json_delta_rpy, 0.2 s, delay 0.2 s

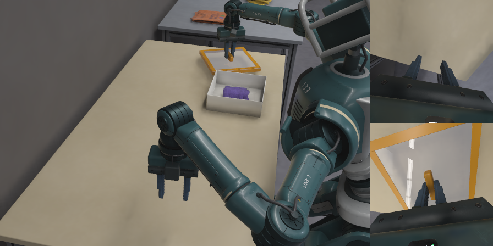R 534 -503 61, -1 0 -100, 79 62 -1, 15. L 322 448 131, 0 0 -100, -94 -33 0, 46. Base. Camera -9 1118 818, 35 -76 -55, -90 -43 3

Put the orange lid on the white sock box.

{"right": {"position": {"x": -17.5, "y": 32.0, "z": 20.7}, "rotation": {"roll": -0.1, "pitch": -0.1, "yaw": -3.6}, "grip": 0.00}}
